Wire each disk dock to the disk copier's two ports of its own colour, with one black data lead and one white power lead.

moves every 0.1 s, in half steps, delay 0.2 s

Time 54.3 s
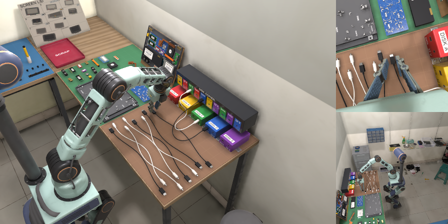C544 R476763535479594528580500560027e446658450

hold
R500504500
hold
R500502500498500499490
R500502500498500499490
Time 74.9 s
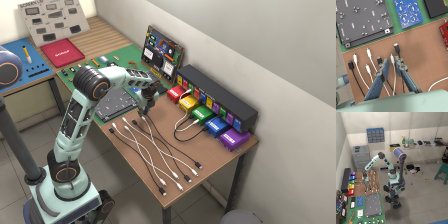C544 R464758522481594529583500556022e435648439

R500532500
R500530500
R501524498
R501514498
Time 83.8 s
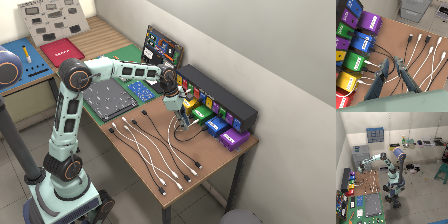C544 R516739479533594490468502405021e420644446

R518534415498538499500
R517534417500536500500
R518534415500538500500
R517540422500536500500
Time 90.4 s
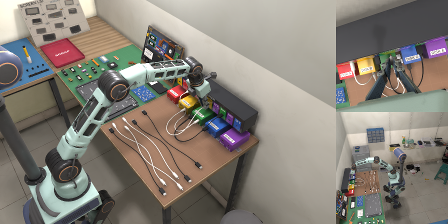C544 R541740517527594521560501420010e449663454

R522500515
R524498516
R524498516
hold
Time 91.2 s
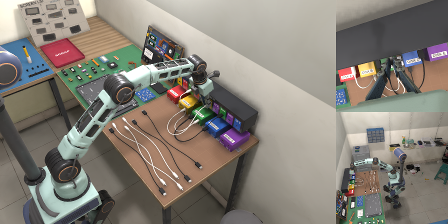C544 R543741519525595520561501421010e452667456

hold
hold
R501498498500502500512
hold
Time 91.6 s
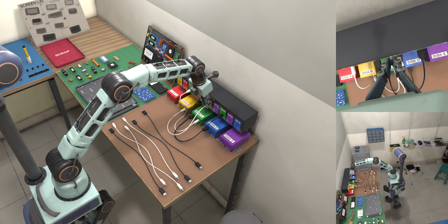C544 R543741519527594522561501421010e451665456

hold
R500500500
hold
hold
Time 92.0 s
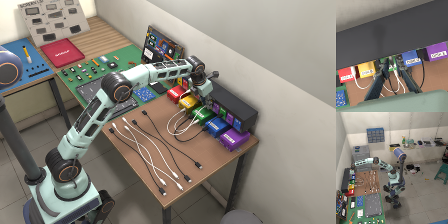C544 R543740518527594521560501420022e451665455

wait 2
R496486498500498500500
R491472496500494500505
R478460494500484500500
R467460495500474500500
R450474503500466500500
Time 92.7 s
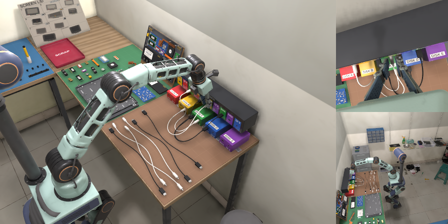C544 R542737518527594522562501421024e450664455

R435496511500464500500
R427506519500464500500
R425506518500464500500
R426504516499464502500
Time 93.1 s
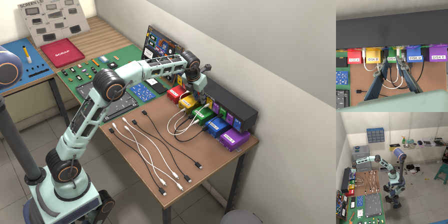C544 R529733519521594528580500440027e443655448

R429504515499464502500
R428504517500462500500
R426506516500462500500
R426506516499464502500
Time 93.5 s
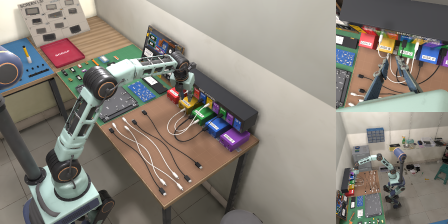C544 R515733522514594532592500461027e439652445

R428508517499464502500
R431512516499464502500
R431520514500464500500
R434528513500464500500
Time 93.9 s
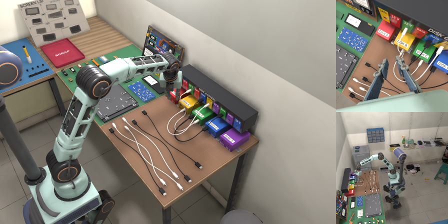C544 R497735527503594535600500492027e434648442

R438534515499464502500
R440538514499464502500
R440542514500464500500
R441542512500464500500
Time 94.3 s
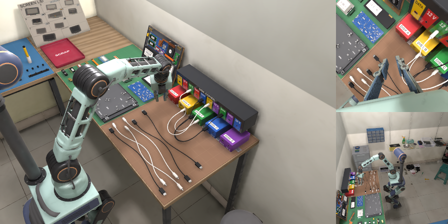C544 R485741529495594534599499516027e434648442

R441544512499464502500
R448544511499464502500
R452546508500466500500e511512519
R467536504500476500500e506510516
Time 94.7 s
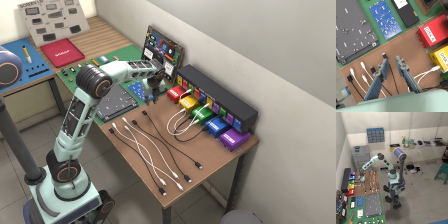C544 R472750532486594531591500542027e436650444

R481522502500486500500
R493512501
R497504501500498500500
hold
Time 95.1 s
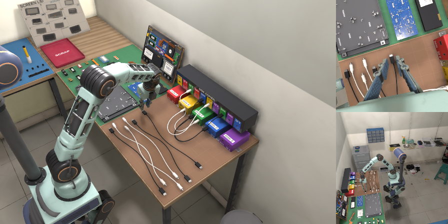C544 R464758534480594528581500559027e438652447

hold
R501510498
R501520498500498500500
R502530501
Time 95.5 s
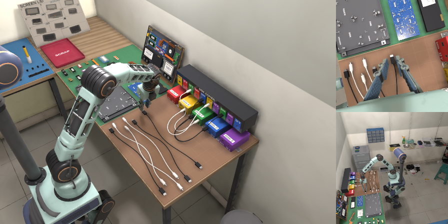C544 R464758534480594528580499560027e438652447

R500532500500498500500
R500530500500498500500
R500524500500498500500
R500512500
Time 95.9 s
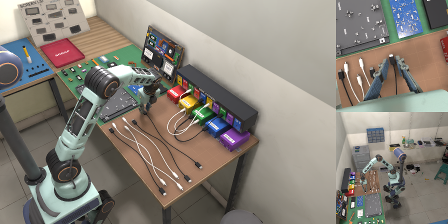C544 R464765533479594527579500561027e440654448

hold
hold
R500502500500500500490
R500502500500500500490
R500502500500500500475
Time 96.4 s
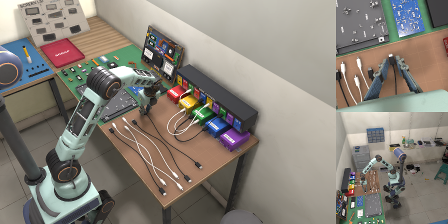C544 R464767534479594527579500561027e442655449

hold
hold
hold
hold
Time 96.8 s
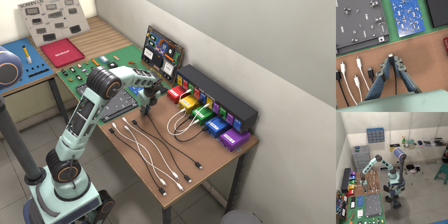C544 R464767533479594527579500561016e442655449

hold
hold
hold
R502486501500502500500
R506472501500506500500
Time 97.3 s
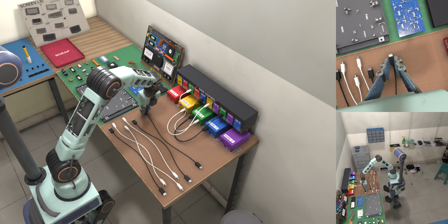C544 R464767533479594527579500561016e442655449

R513464501500518500500
R519462502500532500500
R521464503500536500500
R521462503500538500500
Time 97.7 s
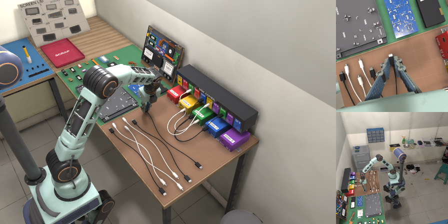C544 R467760534483594530586500550016e438652447

R525466503500538500500
R528466502500540500500
R530468501500538500500
R536470499500538500500
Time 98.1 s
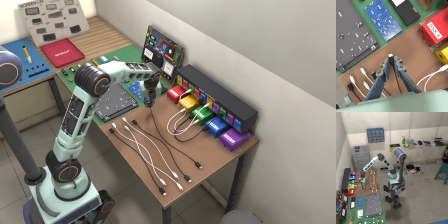C544 R471753534491594533596500527016e434649446

R536474499501538498500
R536474499501540498500
R536474499500540500500
R538474498500538500500
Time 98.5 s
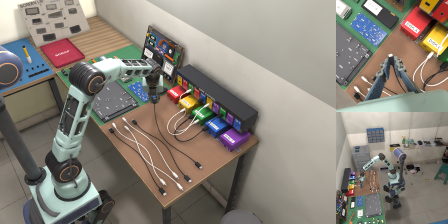C544 R479746534502594535600500494016e429647445

R538474498500538500500
R536474499500538500500
R536476499500540500500
R536484499500540500500
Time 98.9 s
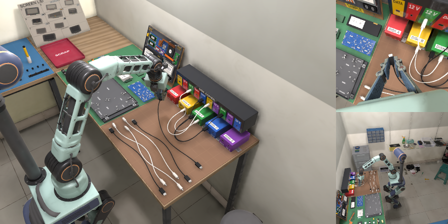C544 R488740534512594533594500465016e426647447

R536500504501540498500
R532520506501538498500
R528542511500538500500
R527562513500538500500
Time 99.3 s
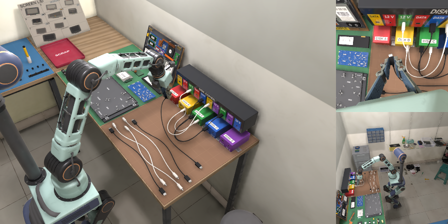C544 R495740534521594528580501439016e426648451

R528576511500534500500
R529574505501526498500
R528556502501514498500
R523534502500504500500
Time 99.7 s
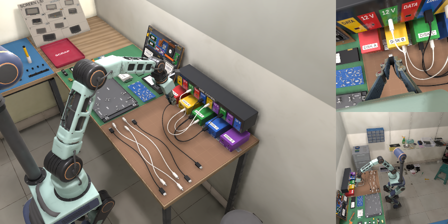C544 R501755536527594522562501421016e429655461

R515514501
hold
hold
hold
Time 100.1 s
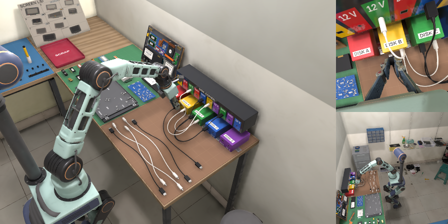C544 R505760537527594521560501420016e432657463

R502500501
R503500504
R506500505
R510500507
R513500510
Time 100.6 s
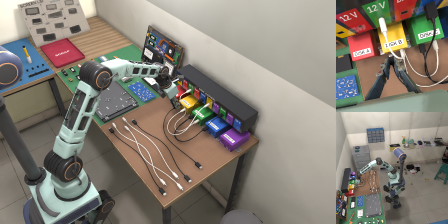C544 R505760537527594521561501420016e432658463

R516500512
R520500514
R523500517
R521500516
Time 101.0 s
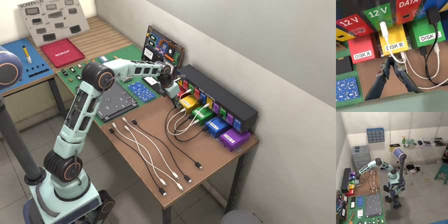C544 R507760538526594521561500420016e434660465

hold
hold
R507500503
R499500497
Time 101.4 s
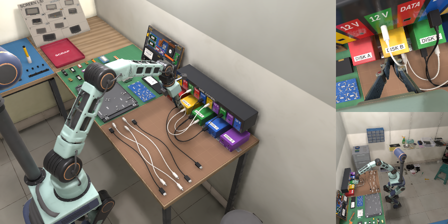C544 R508760539525595520560500420016e435661466

R497500496
hold
hold
R500498500500500500511
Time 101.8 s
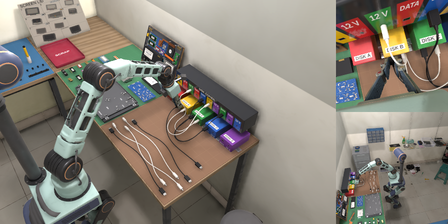C544 R508760539527594522561501420016e434660465

hold
hold
hold
hold
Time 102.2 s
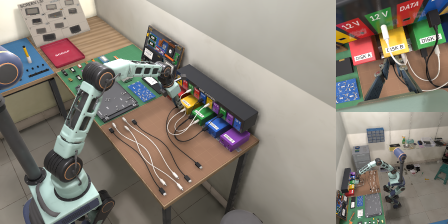C544 R508760539527594522561501420027e434660465

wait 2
R497488496500502500500
R493470492500504500500
R484444488500514500500
R480426482500526500500
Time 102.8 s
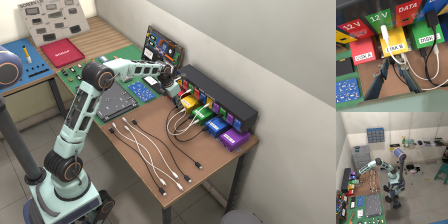C544 R507758538528594521560501420027e433659464

R479420475500532500500
R485428466500534500500
R495444454499536502500
R507464439497538501500
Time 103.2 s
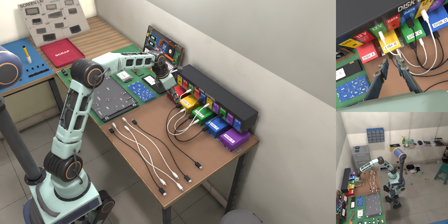C544 R503741533532594516540502409027e423652460

R520484425497536501500
R526496417500534500500
R532504409500536500500
R532506409500536500500
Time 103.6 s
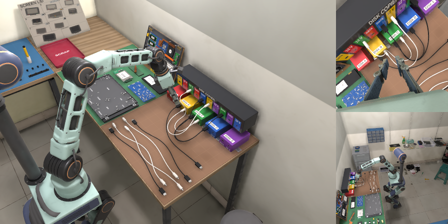C544 R506736517534594506514501401027e420648455

R531506411500536500500
R532504409500536500500
R533504407497538501500
R532506409497536501500
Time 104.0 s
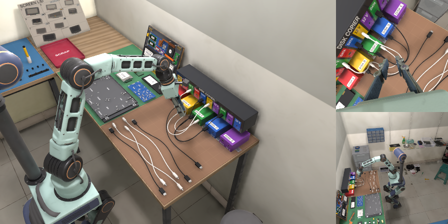C544 R512737500534594498490502401027e420646451

R530510412498536499500
R530514412500536500500
R529524414500536500500
R528534418500536500500
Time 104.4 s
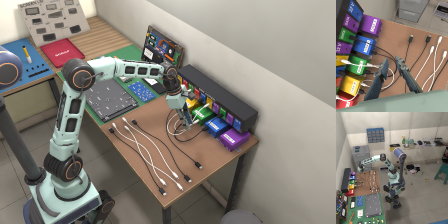C544 R520739477532594488459502409027e423646449

R525544423500536500500
R525550423498536499500
R523554433498534499500
R517554440500532500500
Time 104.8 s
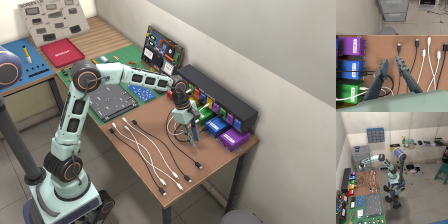C544 R525747462527594481439502421027e427648450

R511544457500524500500
R507530475500514500500
R502514490500506500500
hold
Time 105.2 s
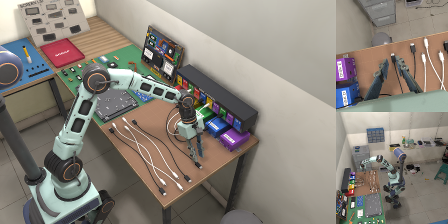C544 R528757450523594475424501435027e434653453

hold
hold
R499510502500502500500
R499520502
R499528502498502499500
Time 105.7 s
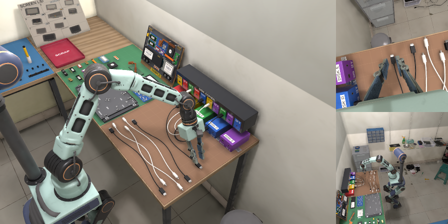C544 R529758450522594475423501437027e436654454

R500532500498504499500
R500530500500504500500
R500524500
R500512500
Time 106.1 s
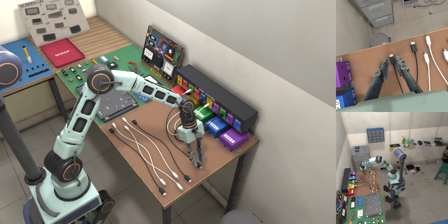C544 R528764450522594473421501438027e437656456

hold
R500502500500500500473
hold
hold
